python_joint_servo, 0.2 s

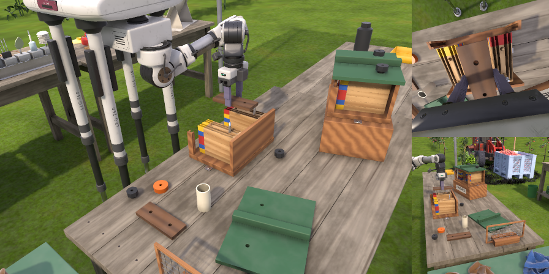R joints -77 103 65 131 63 99 120, 559 45 200, 0 -1 -100, -2 100 -1, 55. Torso joints 571. Base. Camera 1127 -766 672, -55 64 -53, 77 63 -5
arm.servo_j([-1.349, 1.803, 1.132, 2.280, 1.103, 1.725, 2.096])
arm.gripper.move(0.055)
torso.move(0.571)
base.move(0.000, 0.000, 0.000)

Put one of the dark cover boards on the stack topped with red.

arm.servo_j([-1.488, 1.800, 1.141, 2.252, 1.118, 1.741, 2.281])
arm.gripper.move(0.044)
torso.move(0.570)
